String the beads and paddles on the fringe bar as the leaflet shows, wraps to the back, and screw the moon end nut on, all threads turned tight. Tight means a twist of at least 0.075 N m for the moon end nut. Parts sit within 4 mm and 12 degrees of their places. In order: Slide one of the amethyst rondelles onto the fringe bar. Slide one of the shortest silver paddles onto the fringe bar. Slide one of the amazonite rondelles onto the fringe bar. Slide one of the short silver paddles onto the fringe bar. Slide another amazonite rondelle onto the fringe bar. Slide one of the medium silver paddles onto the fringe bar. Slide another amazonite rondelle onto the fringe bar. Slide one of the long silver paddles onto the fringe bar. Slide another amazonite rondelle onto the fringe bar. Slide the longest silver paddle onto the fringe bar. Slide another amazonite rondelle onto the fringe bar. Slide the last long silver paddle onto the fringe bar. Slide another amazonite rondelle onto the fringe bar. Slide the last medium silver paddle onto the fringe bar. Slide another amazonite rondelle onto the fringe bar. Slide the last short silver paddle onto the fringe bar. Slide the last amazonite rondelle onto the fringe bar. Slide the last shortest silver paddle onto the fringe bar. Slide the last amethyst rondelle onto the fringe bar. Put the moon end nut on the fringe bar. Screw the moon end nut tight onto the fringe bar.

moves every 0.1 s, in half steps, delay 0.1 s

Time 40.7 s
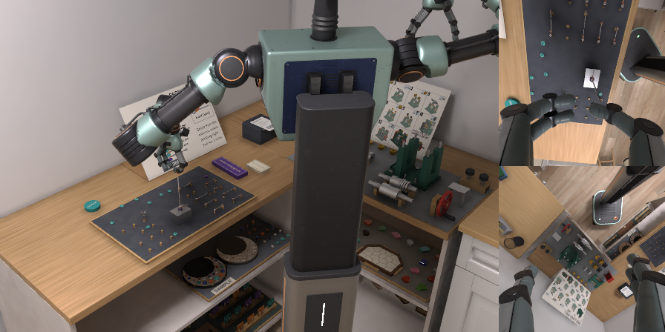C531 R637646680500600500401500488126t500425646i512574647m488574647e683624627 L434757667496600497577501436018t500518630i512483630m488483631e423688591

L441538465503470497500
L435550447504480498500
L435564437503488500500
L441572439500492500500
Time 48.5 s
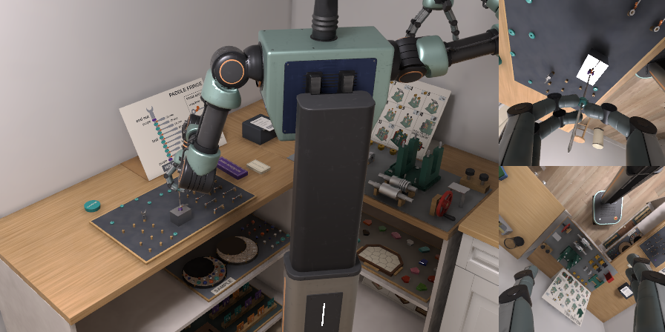C531 R637646680500600500401500488126t500425646i512574647m488574647e683624627 L439775660469590470592520466003t500512629i512489630m488494629e463718599

L498564499
L497558497500500500500
L497542497
L500524497
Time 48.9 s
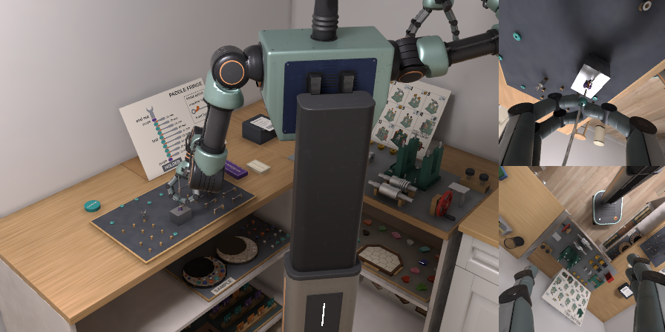C531 R637646680500600500401500488126t500425646i512574647m488574647e683624627 L439785660466588468591522465003t500512629i512489631m488495629e469720602

L500510497
hold
L498500499
hold
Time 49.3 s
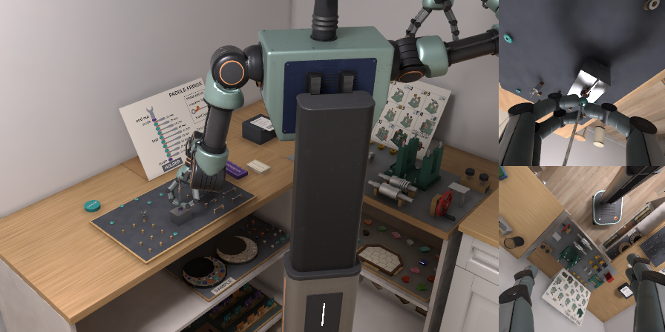C531 R637646680500600500401500488126t500425646i512574647m488574647e683624627 L439790660466588468591522465003t500512629i512489631m488495629e469720602

hold
hold
Lt500499500i500501499
Lt500501500i500499500
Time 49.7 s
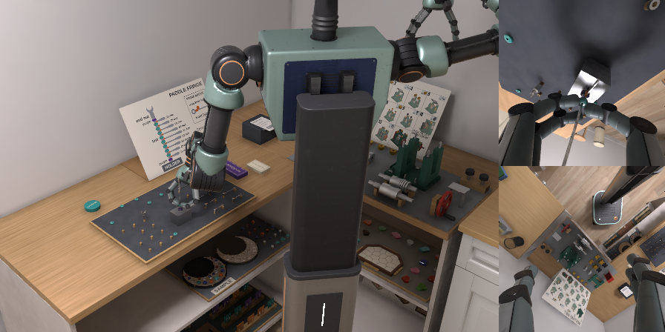C531 R637646680500600500401500488126t500425646i512574647m488574647e683624627 L438790660466588468591522465003t500512629i512489631m488495629e469720602

Lt500502500i500498500m500498500
Lt500503500i500497500m500496500
Lt500505500i500496500m500495500
Li500496500m500491501
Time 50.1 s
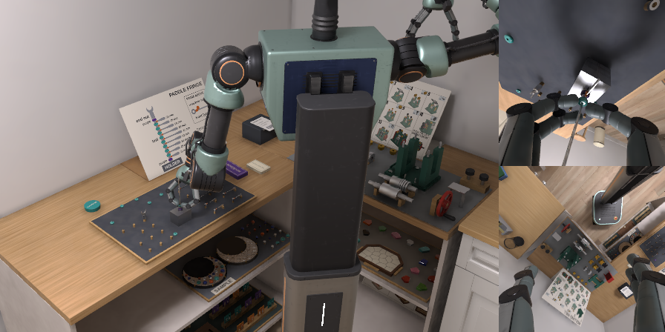C531 R637646680500600500401500488126t500425646i512574647m488574647e683624627 L438790660466588468591522465007t500514629i512487631m488493629e469720602

Lm500492501
hold
hold
hold
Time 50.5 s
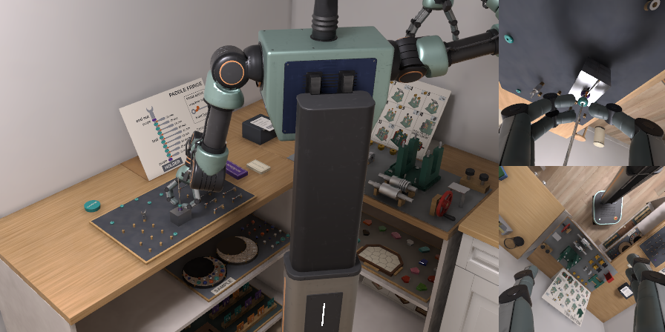C531 R637646680500600500401500488126t500425646i512574647m488574647e683624627 L438790660466588468591522465017t500518629i512484631m488485630e469720602

hold
L500476497
L500452497
L500432497
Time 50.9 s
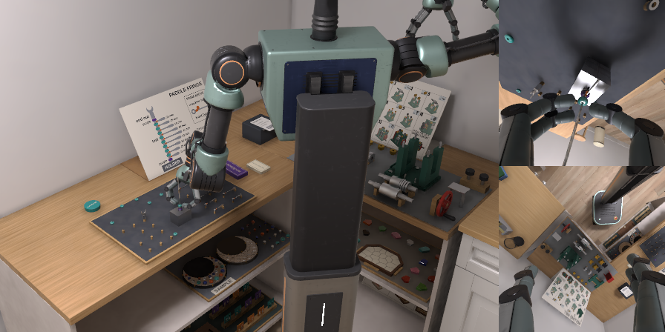C531 R637646680500600500401500488126t500425646i512574647m488574647e683624627 L439788660466588468591522465017t500518629i512483631m488484630e469720602

L498426496503500497500
L497432497508500491500
L495444496515500484500
L495446496521500478500
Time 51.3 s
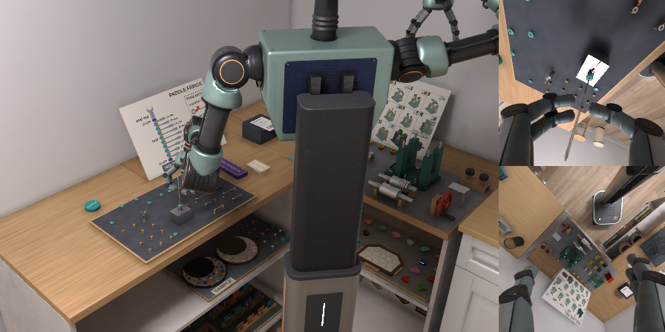C531 R637646680500600500401500488126t500425646i512574647m488574647e683624627 L439774660468590471592521466017t500518629i512483631m488484630e463718598

L495444496523500475500
L495444496524500473500
L498448496523500475500t500496500i500504500m500503500
L504460498516500480500t500497499i500502499m500501500
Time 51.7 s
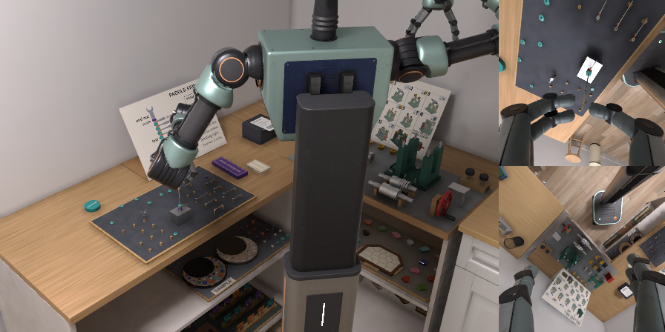C531 R637646680500600500401500488126t500425646i512574647m488574647e683624627 L438762661483598486594511468017t500518629i512483631m488484630e440705589

L512472502511502486500t500497500i500502500m500502500
L531488513505508491500t500499500
L552500525501516496500t500498499i500502499m500502499
L564514532497520500500t500501500i500501500m500500501
